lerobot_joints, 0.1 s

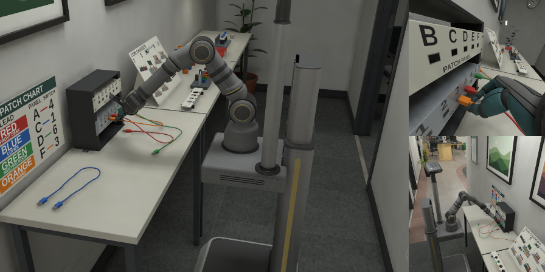R joints -7 29 5 106 101 -46 -6, 583 -28 98, 64 0 -77, 1 -100 0, 0, tips 13 32 105, 13 51 105, 5 37 62. Torso joints 493. Base. Camera -102 1437 797, 19 -88 -44, -98 -22 2
{"j1.pos": -7.0, "j2.pos": 28.5, "j3.pos": 4.7, "j4.pos": 106.2, "j5.pos": 101.1, "j6.pos": -46.4, "j7.pos": -6.4, "grip.pos": 0, "thumb_x.pos": 12.6, "thumb_y.pos": 32.2, "thumb_z.pos": 104.7, "index_x.pos": 13.1, "index_y.pos": 51.2, "index_z.pos": 105.5, "middle_x.pos": 5.5, "middle_y.pos": 36.9, "middle_z.pos": 62.2, "t1.pos": 493.1, "forward.pos": 0.0, "left.pos": 0.0, "turn_left.pos": 0.0}

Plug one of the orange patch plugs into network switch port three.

{"j1.pos": -7.0, "j2.pos": 28.7, "j3.pos": 4.7, "j4.pos": 106.0, "j5.pos": 101.1, "j6.pos": -46.5, "j7.pos": -6.5, "grip.pos": 1, "thumb_x.pos": 12.5, "thumb_y.pos": 35.7, "thumb_z.pos": 104.7, "index_x.pos": 13.6, "index_y.pos": 47.9, "index_z.pos": 104.6, "middle_x.pos": 5.4, "middle_y.pos": 36.9, "middle_z.pos": 62.9, "t1.pos": 493.1, "forward.pos": 0.1, "left.pos": 0.0, "turn_left.pos": 0.0}
